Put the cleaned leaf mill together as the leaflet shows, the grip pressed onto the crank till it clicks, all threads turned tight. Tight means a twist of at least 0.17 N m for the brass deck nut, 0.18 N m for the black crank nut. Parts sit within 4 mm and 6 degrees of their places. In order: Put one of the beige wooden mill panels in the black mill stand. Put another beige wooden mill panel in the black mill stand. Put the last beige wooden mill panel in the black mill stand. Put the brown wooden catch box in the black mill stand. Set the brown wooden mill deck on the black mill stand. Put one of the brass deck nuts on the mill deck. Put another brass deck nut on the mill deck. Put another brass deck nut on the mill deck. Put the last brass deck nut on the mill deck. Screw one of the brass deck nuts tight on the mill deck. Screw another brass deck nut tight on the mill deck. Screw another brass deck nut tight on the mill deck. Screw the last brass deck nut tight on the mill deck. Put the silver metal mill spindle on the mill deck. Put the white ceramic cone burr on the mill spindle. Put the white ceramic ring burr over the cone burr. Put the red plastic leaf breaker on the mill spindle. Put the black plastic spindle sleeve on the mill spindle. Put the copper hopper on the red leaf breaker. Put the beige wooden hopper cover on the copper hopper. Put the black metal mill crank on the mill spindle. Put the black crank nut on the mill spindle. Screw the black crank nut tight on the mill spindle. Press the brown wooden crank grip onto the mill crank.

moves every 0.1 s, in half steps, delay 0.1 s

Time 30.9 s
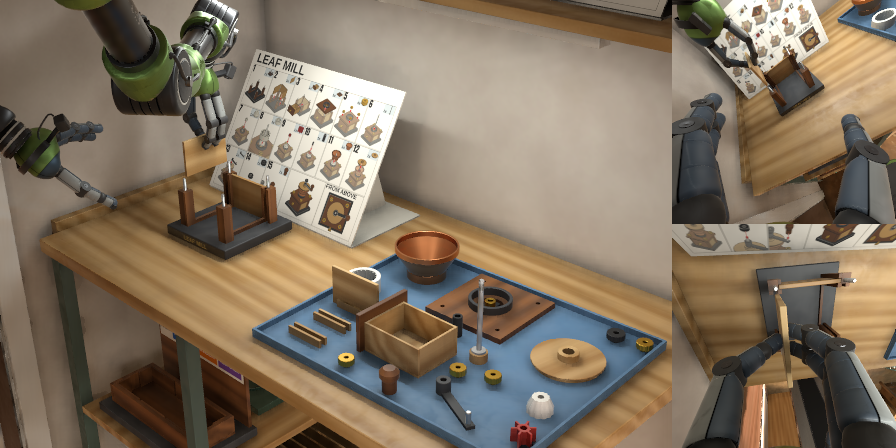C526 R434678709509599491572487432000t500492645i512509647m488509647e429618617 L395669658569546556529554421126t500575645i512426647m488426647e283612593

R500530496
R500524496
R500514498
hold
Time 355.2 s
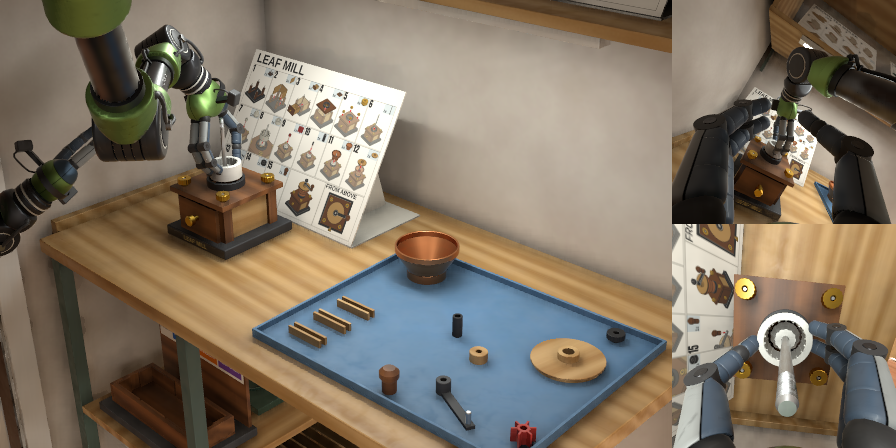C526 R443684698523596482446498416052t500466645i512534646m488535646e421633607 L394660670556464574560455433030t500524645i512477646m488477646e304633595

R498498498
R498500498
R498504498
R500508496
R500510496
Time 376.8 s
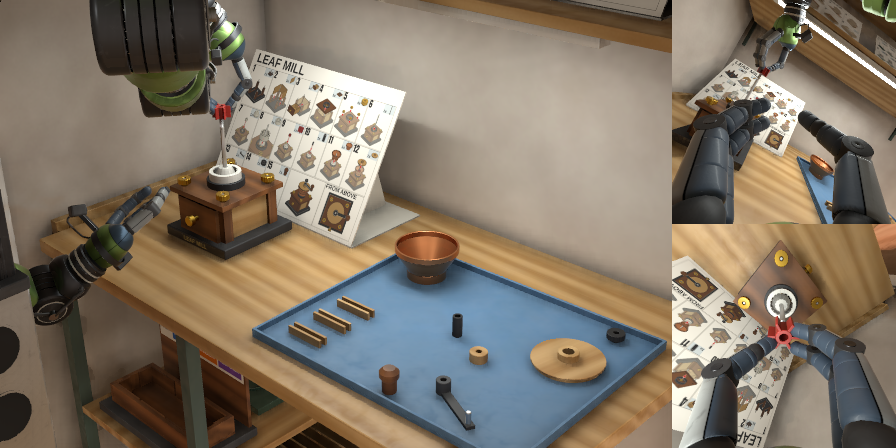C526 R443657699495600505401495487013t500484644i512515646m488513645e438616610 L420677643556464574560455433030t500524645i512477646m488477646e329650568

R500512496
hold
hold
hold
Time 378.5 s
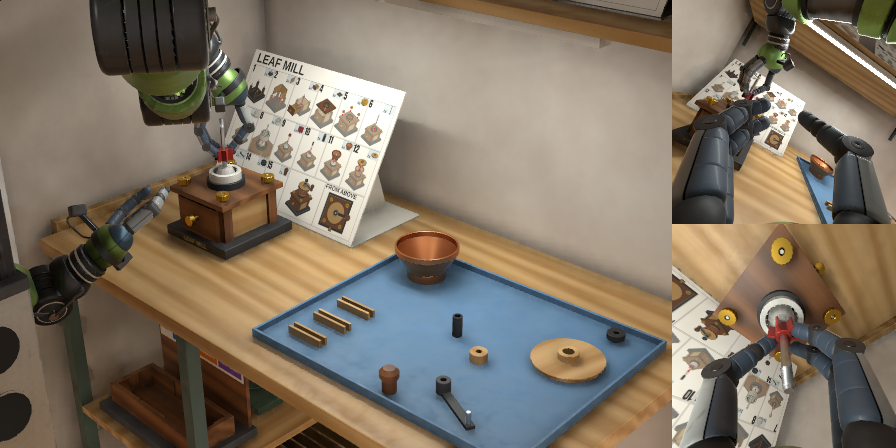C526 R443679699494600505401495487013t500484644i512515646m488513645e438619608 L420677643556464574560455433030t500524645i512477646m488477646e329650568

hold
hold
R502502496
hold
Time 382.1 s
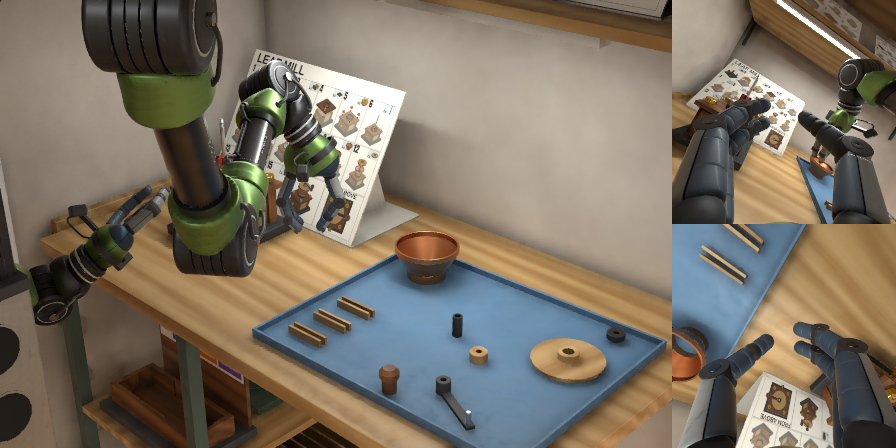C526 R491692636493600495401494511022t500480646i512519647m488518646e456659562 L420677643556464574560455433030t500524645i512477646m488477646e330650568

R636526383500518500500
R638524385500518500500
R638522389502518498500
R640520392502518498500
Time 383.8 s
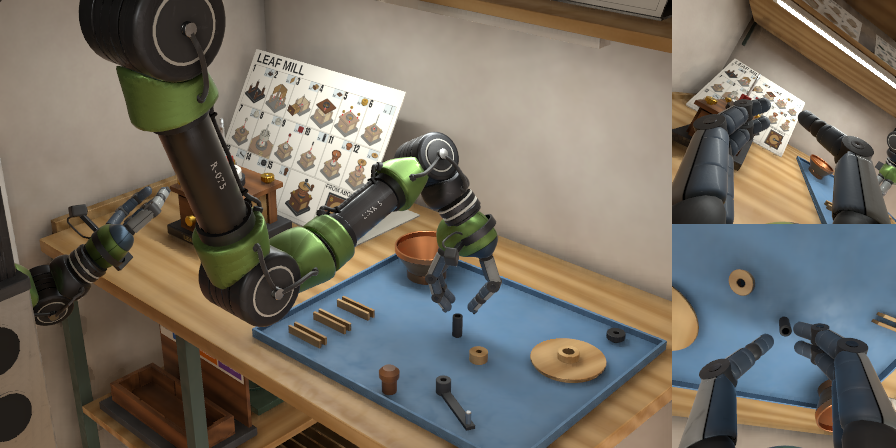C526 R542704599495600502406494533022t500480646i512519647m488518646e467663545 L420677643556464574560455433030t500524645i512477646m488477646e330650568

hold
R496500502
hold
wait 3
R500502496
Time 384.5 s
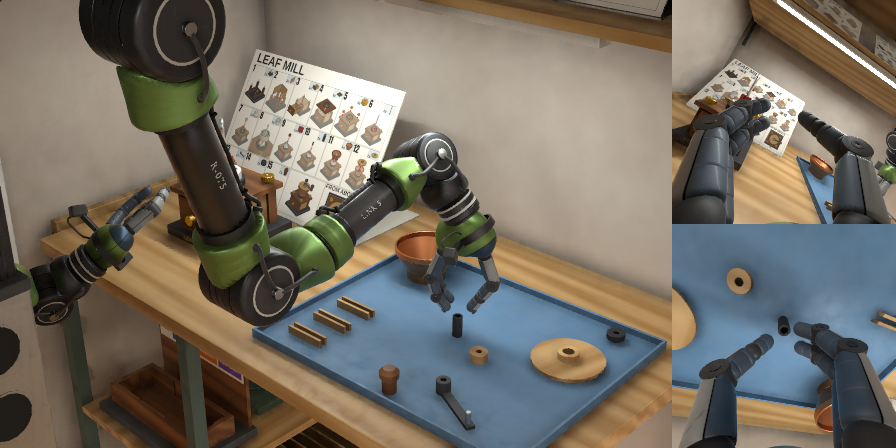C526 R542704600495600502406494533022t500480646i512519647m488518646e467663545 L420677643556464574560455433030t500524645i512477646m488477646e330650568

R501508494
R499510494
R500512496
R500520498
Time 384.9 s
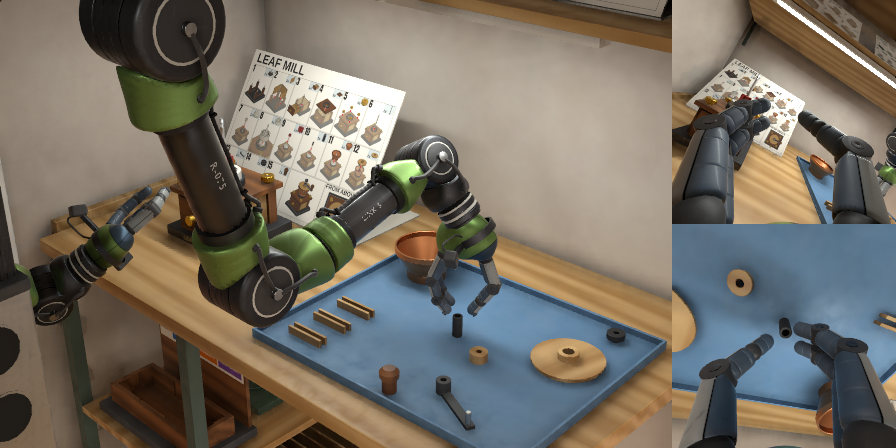C526 R542706599495600502406494533022t500480646i512519647m488518646e467663545 L420677643556464574560455433030t500524645i512477646m488477646e330650568

R500528498
R498532498
R498526498t500504500i500495500m500497501
R498518498t500505500i500494500m500496501
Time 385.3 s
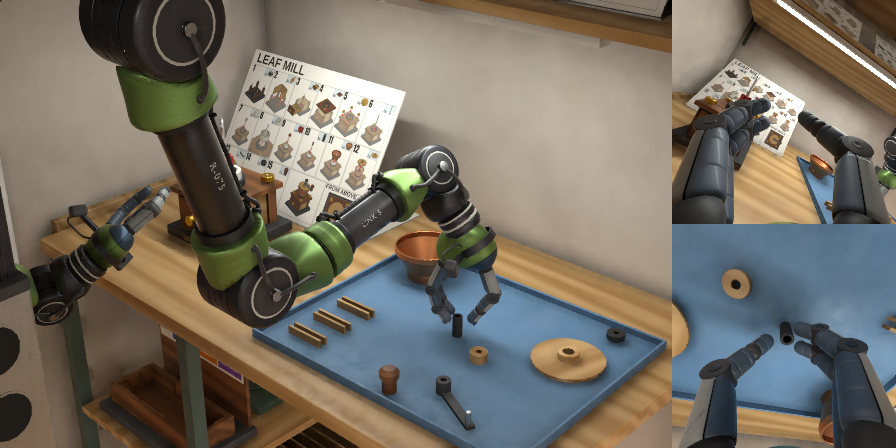C526 R542710599495600502406494533021t500481646i512518647m488518646e466663545 L420677643556464574560455433030t500524645i512477646m488477646e330650568

Rt500505500i500494499m500496500
Rt500505500i500494500m500494500
Rt500505500i500494500m500494500
Rt500505500i500495500m500495500
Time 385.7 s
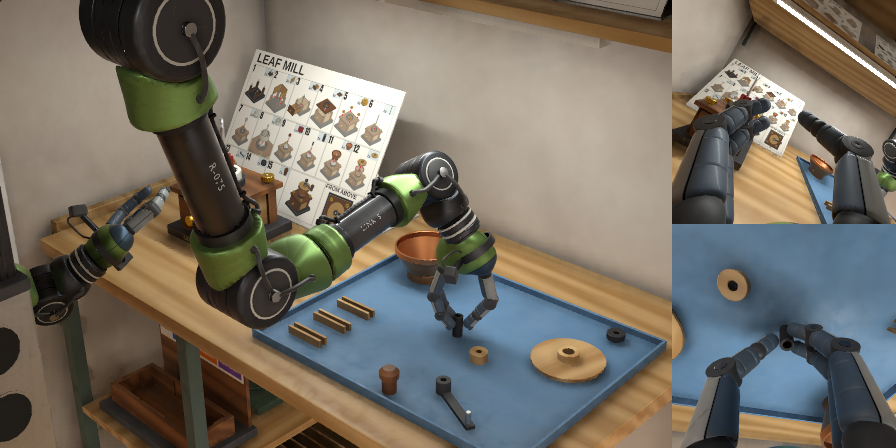C526 R542712599495600502406494533008t500487646i512511647m488512647e466663544 L420677643556464574560455433030t500524645i512477646m488477646e330650568

Rt500501500i500494500m500499500
Rt500504498i500496498m500496498
Rt500508496i500494497m500493497
Rt500510495i500494496m500492497
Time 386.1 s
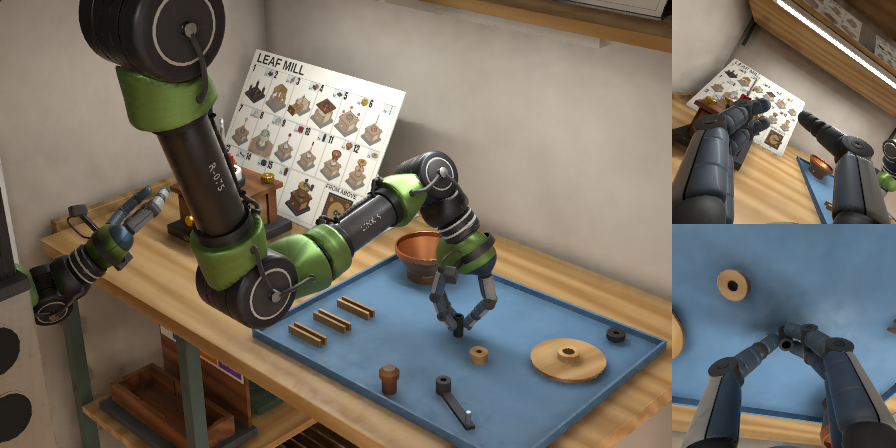C526 R542712599495600502406494533005t500488646i512509647m488511647e466663544 L420677643556464574560455433030t500524645i512477646m488477646e330650568

Rt500508497m500494498
hold
Ri500494498
hold
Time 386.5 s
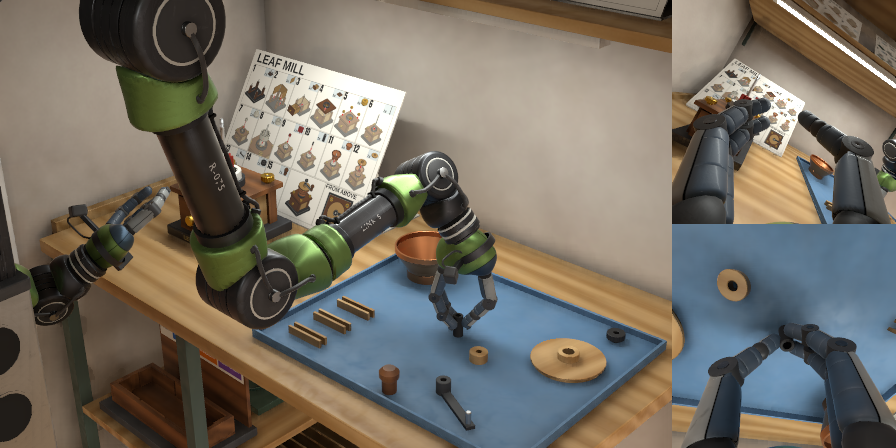C526 R542712599495600502406494533005t500488645i512509646m488511647e466663544 L420677643556464574560455433030t500524645i512477646m488477646e330650568

hold
R498476502
R493456507
R471440533500496500500m500493497
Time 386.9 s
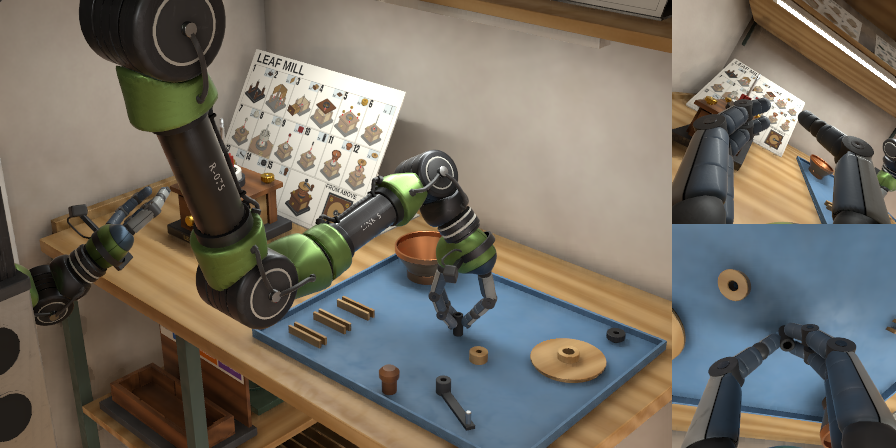C526 R542709599495600502406494533005t500489645i512509647m488511647e466663545 L420677643556464574560455433030t500524645i512477646m488477646e330650568

R443438560500492500500t500508497i500493497
R416440588500486500500
R396442606500480500500m500493497
R384444615500478500500t500509496m500492497
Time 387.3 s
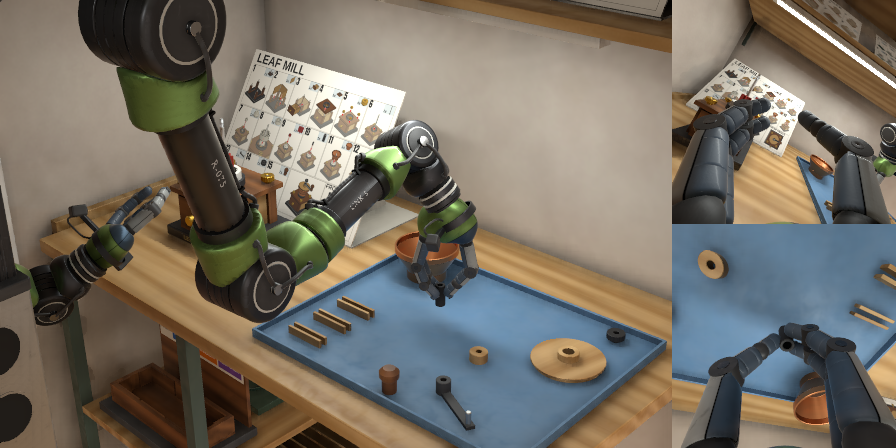C526 R531700611495600502404495527004t500489645i512509647m488511647e465662549 L420677643556464574560455433030t500524645i512477646m488477646e330650568

R379444618500474502500t500510496i500492497
R374444616502474502500
R374442614502472502500
R374440612502470502500
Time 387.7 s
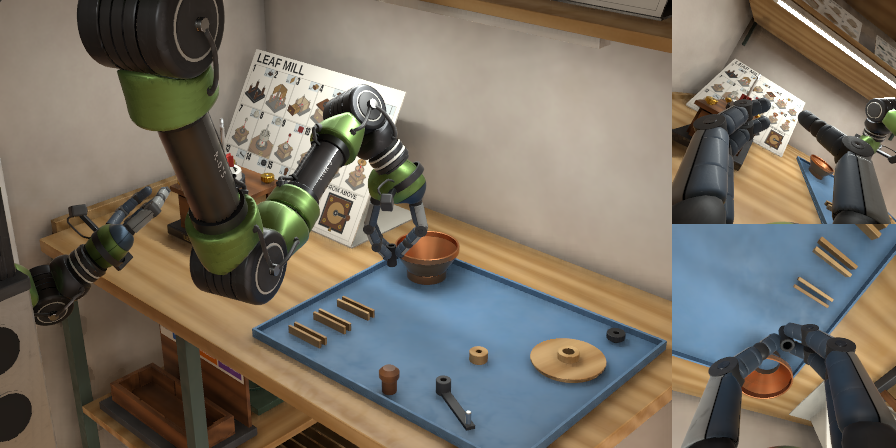C526 R513691629495600501401495514004t500489645i512509647m488511647e462660557 L420677643556464574560455433030t500524645i512477646m488477646e330650568

R374438612500470502500
R374436612500468504500
R374432612502468504500
R374430610502468504500
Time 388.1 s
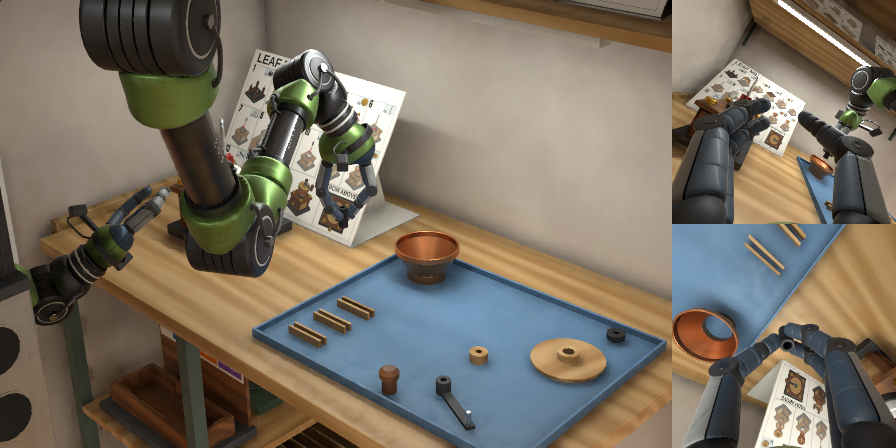C526 R493682647494600500400494497004t500489645i512509647m488511647e459656568 L420677643556464574560455433030t500524645i512477646m488477646e330650568

R376428610502466502500
R378426610502466502500
R380424610502466502500
R382422610502464502500
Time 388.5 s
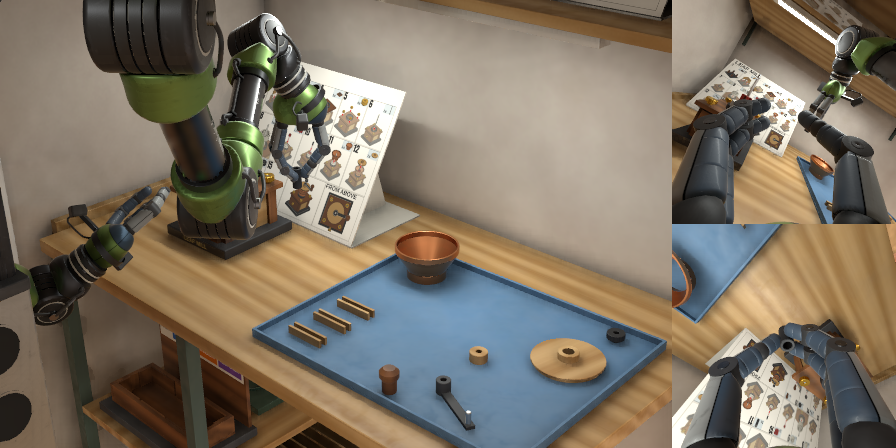C526 R474671665493600500403493479004t500489645i512509647m488511647e453648582 L420677643556464574560455433030t500524645i512477646m488477646e330650568

R384418611502464502500
R388416613502464502500
R392416615502464502500
R402420610502464502500
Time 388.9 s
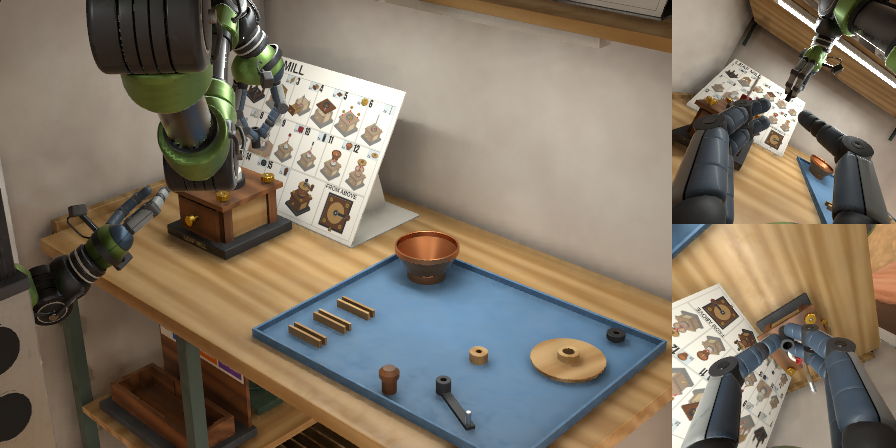C526 R457659683493600498408493460004t500489645i512509647m488511647e446635597 L420677643556464574560455433030t500524645i512477646m488477646e330650568

R413430601502468502500
R437462576502476502500
R461492552502484502500
R480510526
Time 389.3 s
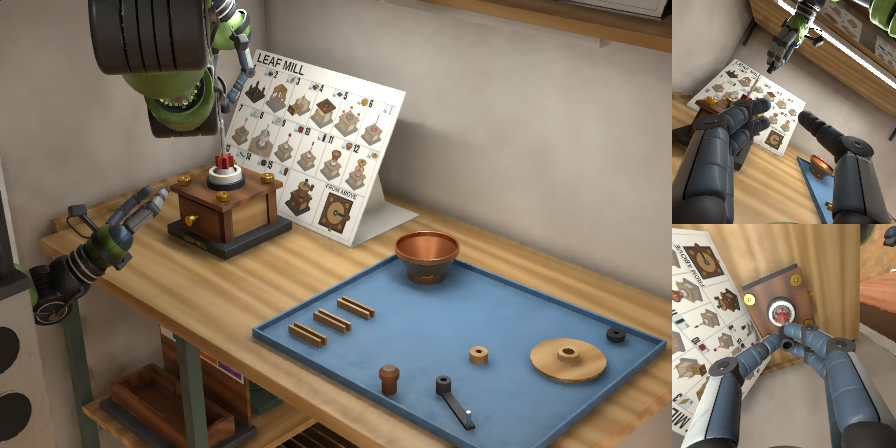C526 R445651697492600497415492447004t500489645i512509647m488511647e441621607 L420677643556464574560455433030t500524645i512477646m488477646e329650568

hold
hold
hold
R500500496502500500500
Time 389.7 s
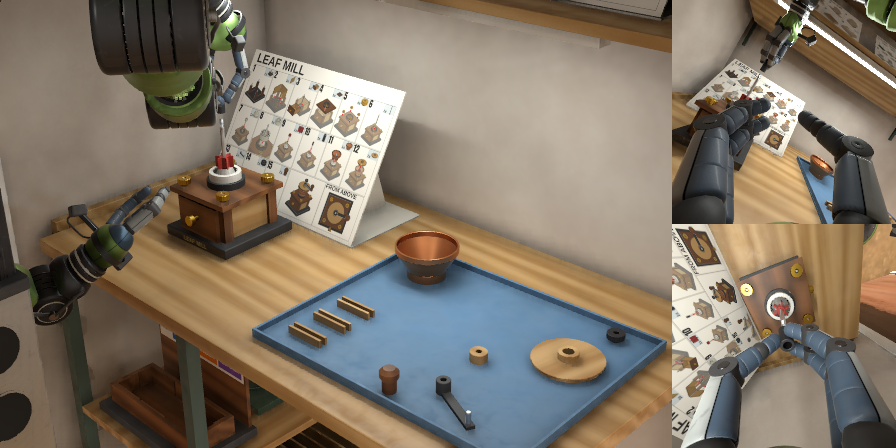C526 R444652698492600498416492446004t500489645i512509647m488511647e441620608 L420677643556464574560455433030t500524645i512477646m488477646e329650568

hold
hold
hold
hold
hold
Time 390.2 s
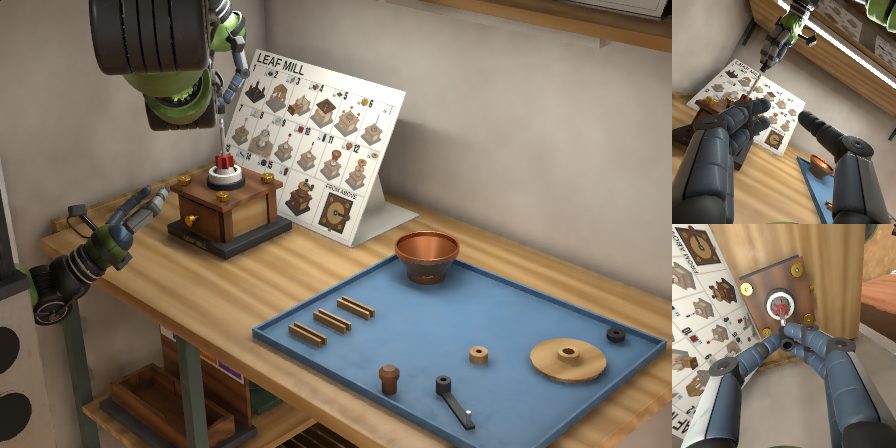C526 R444653698492600498416492446004t500489645i512509647m488511647e441621607 L420677643556464574560455433030t500524645i512477646m488477646e329650568

R502496496
hold
hold
R502498496
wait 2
R499506494498500500500t500509496m500491496
R499512494
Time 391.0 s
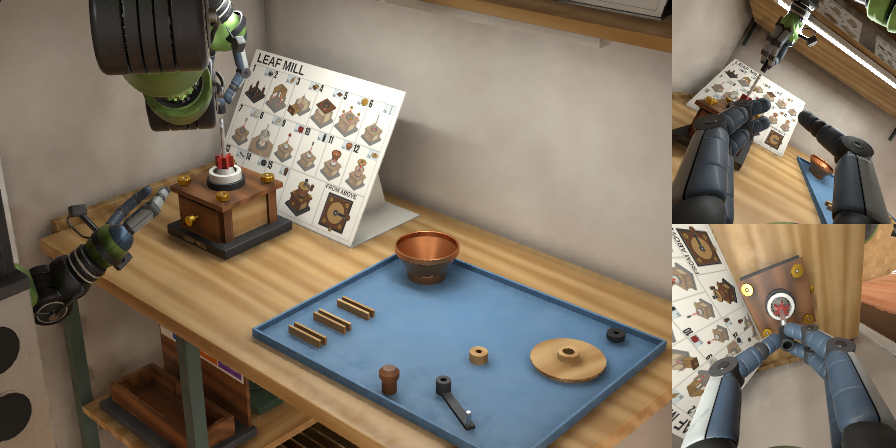C526 R444653698492600498416492446004t500489645i512509647m488511647e441621607 L420677643556464574560455433030t500524645i512477646m488477646e329650568

R499514494
R500512496
R500512496
R500512496
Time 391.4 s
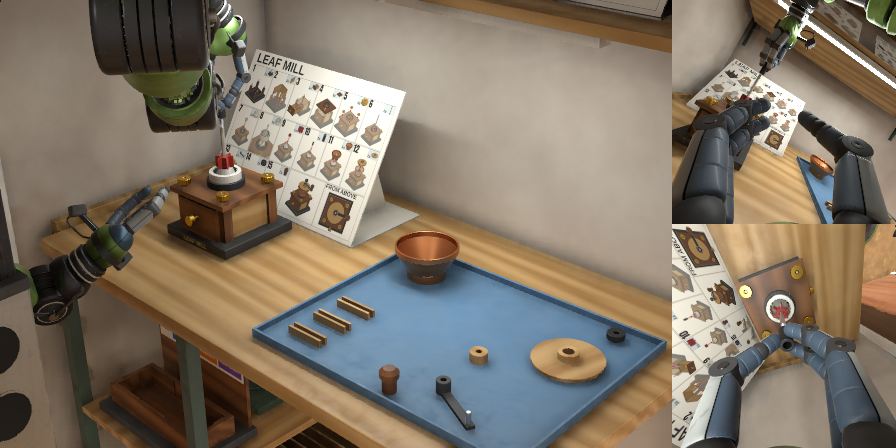C526 R444655698492600497416492446004t500489645i512509647m488511646e441622607 L420677643556464574560455433030t500524645i512477646m488477646e329650568

hold
hold
hold
hold
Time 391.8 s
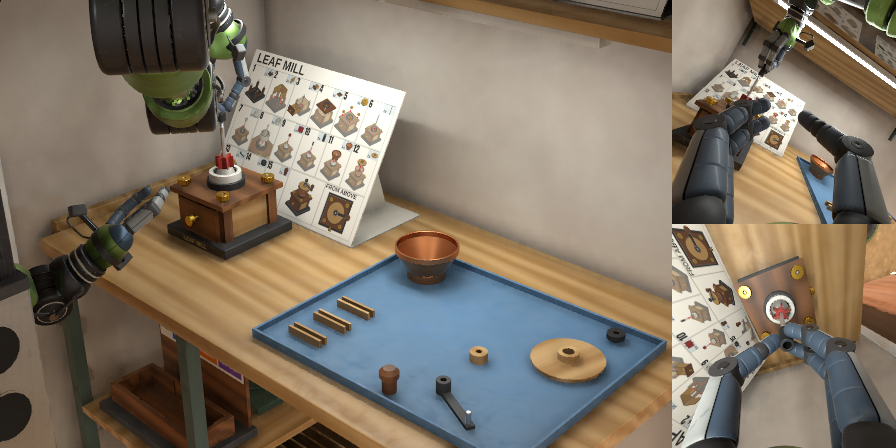C526 R444656698492600497416492446004t500489645i512509647m488511646e441622607 L420677643556464574560455433030t500524645i512477646m488477646e329650568

R502500496
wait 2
R500502496
R500518496
R500538496
R500554496
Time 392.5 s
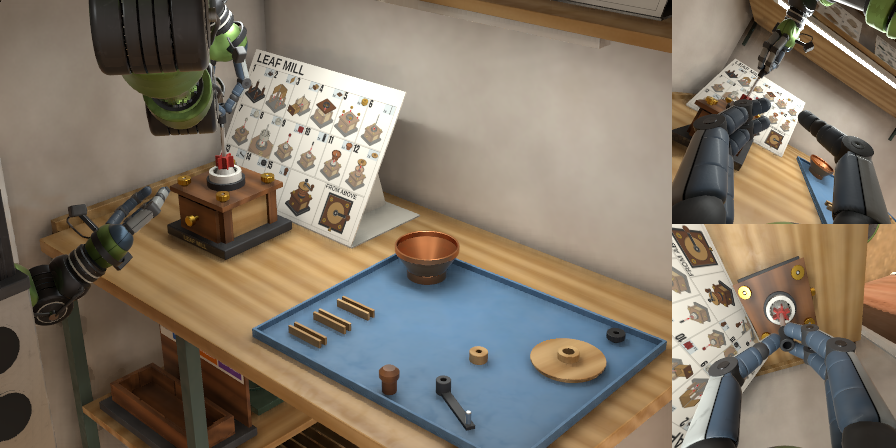C526 R444659698492600497416492446004t500489645i512509647m488511646e441623606 L420677643556464574560455433030t500524645i512477646m488477646e329650568

R500560496
R500562498
R500562496
R500552496
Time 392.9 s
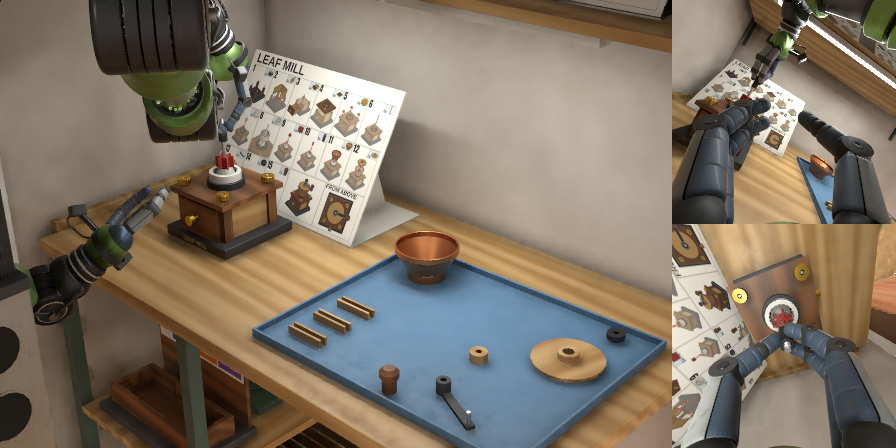C526 R444668698492600497416492446004t500489645i512509647m488511646e441625605 L420677643556464574560455433030t500524645i512477646m488477646e329650568

R500538496
hold
hold
hold
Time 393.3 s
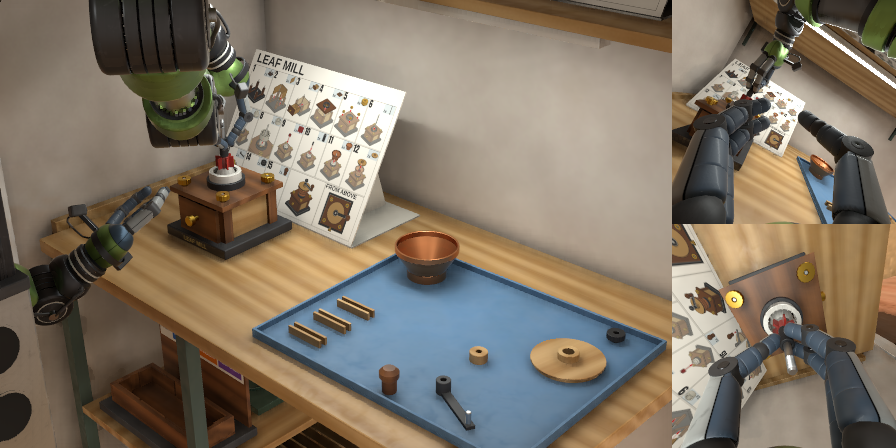C526 R444673698492600497416492446004t500489645i512509647m488511646e441626604 L420677643556464574560455433030t500524645i512477646m488477646e329650568

hold
Rt500507497i500494497m500494497
Rt500502499i500498499m500498499
Rt500499500i500501500m500501500
Rt500498500i500502500m500502500
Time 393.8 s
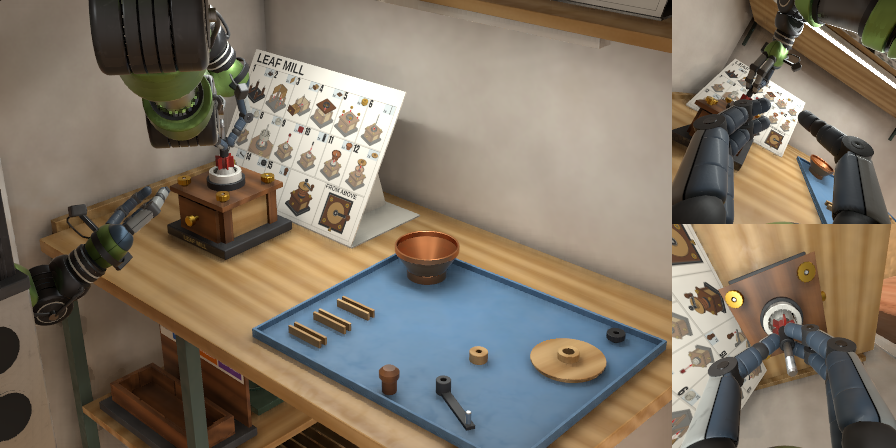C526 R444673698492600497416492446007t500487645i512510647m488512646e441626604 L420677643556464574560455433030t500524645i512477646m488477646e329650568

Rt500497500i500503500m500503500
Rt500496500i500504500m500504500
Rt500493500i500509500m500507500
Rt500495500i500507500
Rm500503500
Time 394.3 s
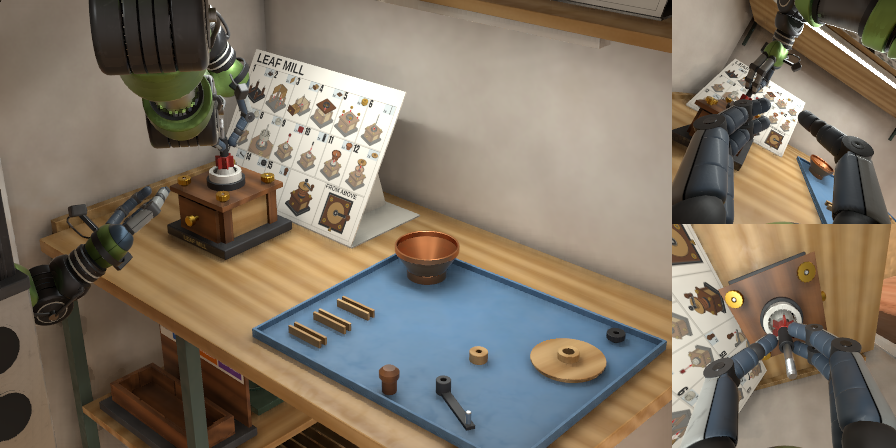C526 R444673698492600497416492446018t500482645i512516647m488517646e441626604 L420677643556464574560455433030t500524645i512477646m488477646e329650568

hold
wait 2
R502494498
R502476498
R503454494t500495500i500505500m500505500
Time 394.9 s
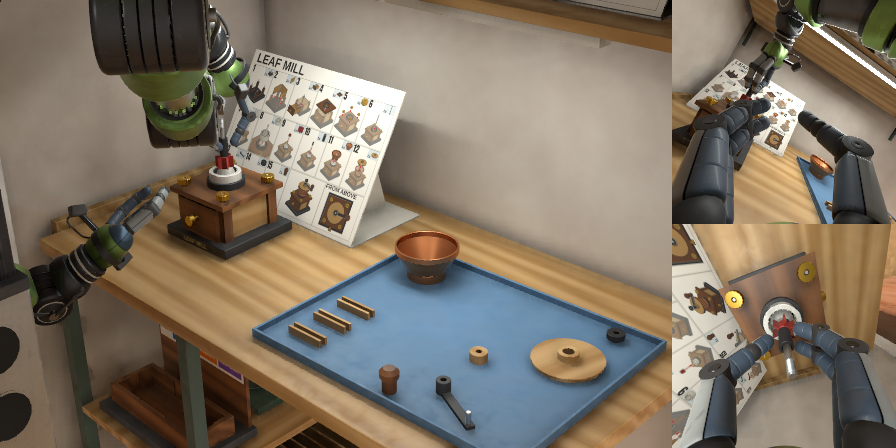C526 R444673698492600497416492446022t500480645i512519647m488519646e441626604 L420677643556464574560455433030t500524645i512477646m488477646e329650568

R512434481498504500500t500487500i500513500m500513500
R526428461498508500500t500479500i500521500m500521500
R556446434496514498500t500475500i500525500m500525500
R586474408496518498500t500473500i500527500m500527500
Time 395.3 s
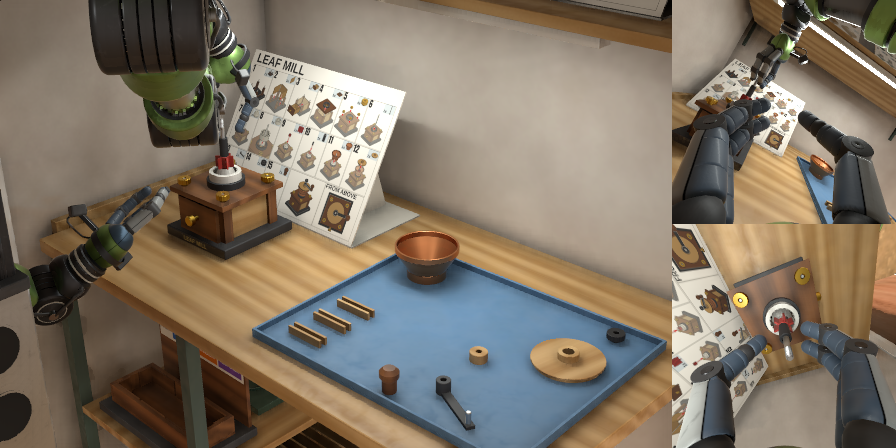C526 R447664695492600497415492448052t500465645i512534647m488534647e443628603 L420677643556464574559455433030t500524645i512477646m488477646e329650568

R610504393496522498500t500474500i500527500m500527500
R624522390496524498500t500478500i500523499m500521500
R633534393496524498500m500514499
R637542399496524496500
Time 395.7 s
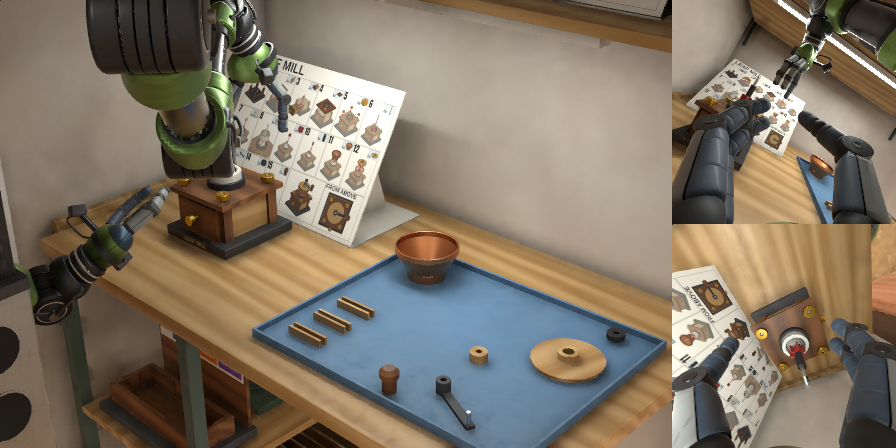C526 R466665678492600496409492459118t500432646i512567647m488566647e450640593 L420677643556464574559455433030t500524645i512477646m488477646e330650568

R640546406496524496500
R642548412498524496500
R645550418500524496500
R647550422500524496500
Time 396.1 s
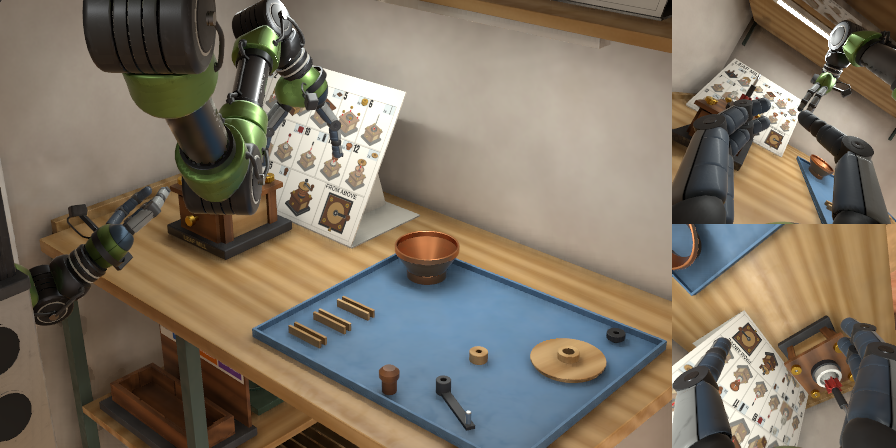C526 R485671666493600496405492470122t500430646i512569647m488568646e459647583 L420677643556464574559455433030t500524645i512477646m488477646e330650568

R650552428501526494500
R650554434501526494500
R651560442503526492500
R650564450503524492500
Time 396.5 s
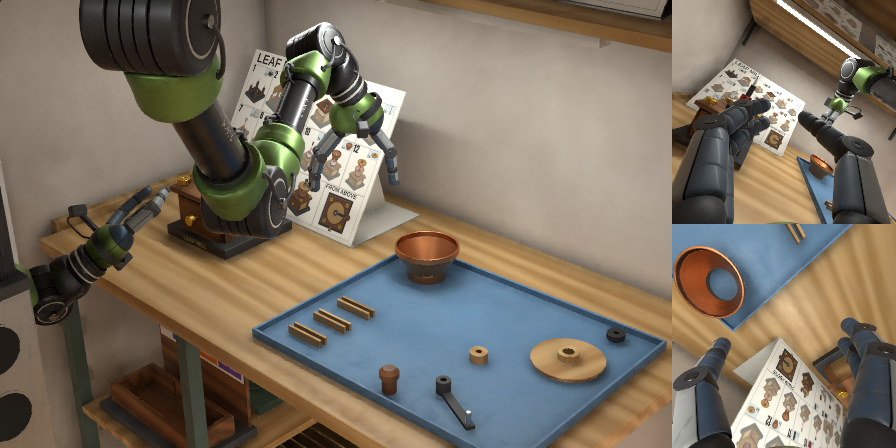C526 R508679655495600497402495483122t500430646i512569646m488569646e467650576 L420677643556464574560455433030t500524645i512477646m488477646e330650568

R637570459503524492500
R618572471503520492500
R581572480503516494500
R545566490
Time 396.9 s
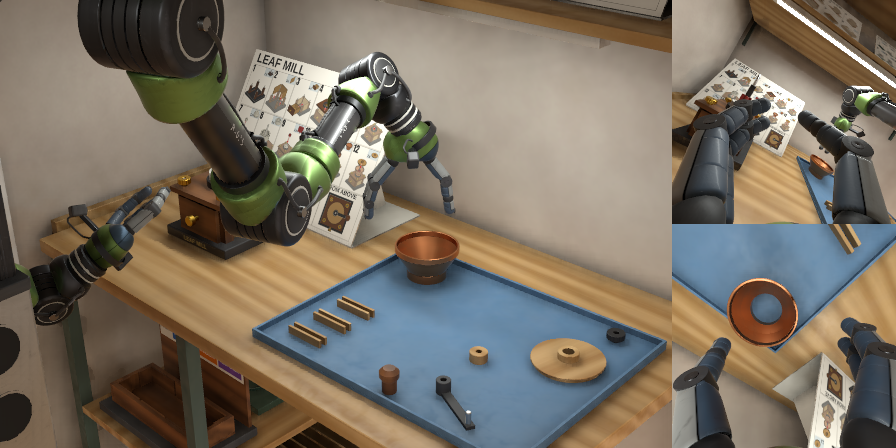C526 R529690649498600499400498495122t500430646i512569646m488569646e473650574 L420677643556464574560455433030t500524645i512477646m488477646e330650568

R518546494
hold
hold
R500502498
